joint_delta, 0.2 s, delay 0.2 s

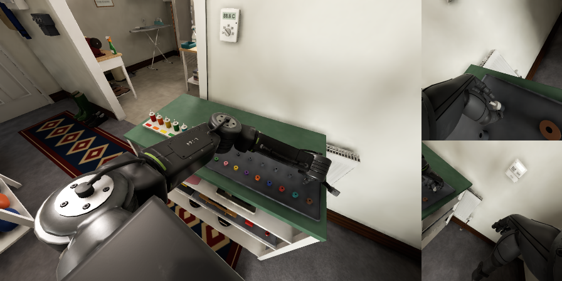R joints -66 76 94 125 88 -81 21, 375 -428 282, 0 0 -100, 100 0 0, 81, tips 13 -10 103, 18 89 104, 3 90 105, -11 90 102, -24 88 86. L joints 78 5 -100 75 42 -58 73, 587 -90 33, 5 -1 -100, -97 26 -5, 15, tips 13 -20 105, 13 -59 105, 6 -37 62, -8 -34 55, -18 -33 50. Torso joints 736. Base. Head 38 46. Camera 117 47 558, 55 43 -72, 61 -79 0

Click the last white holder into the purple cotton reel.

L501502501503501499500497t500497500i500503500m500500500l500500500 B500500500 E499500
